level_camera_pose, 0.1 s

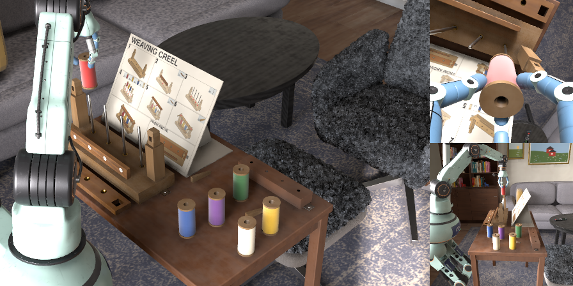R -370 931 1725, 0 100 0, -55 0 83, 39, tips 0 -27 146, 24 14 146, -24 14 146. Base. Camera 1229, 0 58 82, 100 0 0
R407733681500600500445500583039t500500500i500500500m500500500 B500500500

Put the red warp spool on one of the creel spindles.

R406737683500600500445500583024t500513495i481491491m519491491
